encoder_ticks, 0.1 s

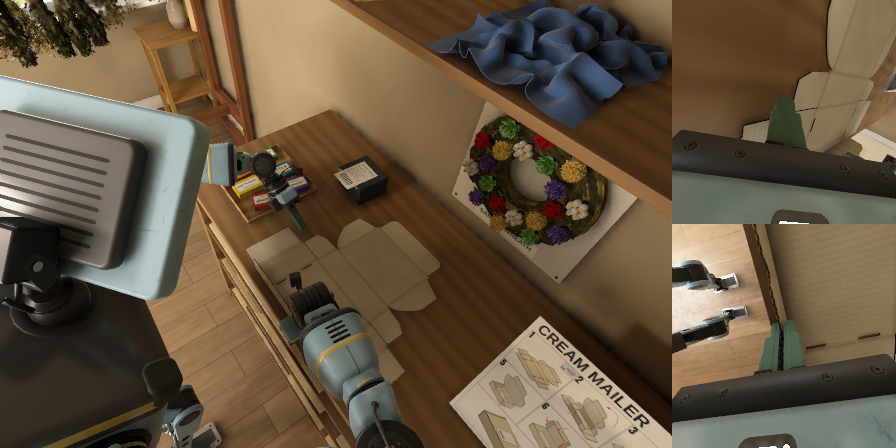R joints 115 30 -105 112 86 -65 -8, 430 -58 58, 1 20 -98, 100 1 1, 3. L joints 86 47 -70 75 107 -59 18, 602 236 27, 17 -63 -76, 0 -77 64, 0. Torso joints 426. Base. Camera 251 -404 946, 37 50 -78, 82 -57 3
3361,2387,855,3325,3027,1313,1957,3,3028,2580,1246,2902,3264,1373,2252,0,426,0,0,2048

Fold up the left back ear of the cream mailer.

3356,2398,859,3326,3033,1322,1947,0,3028,2578,1246,2901,3263,1373,2252,0,426,0,0,2048
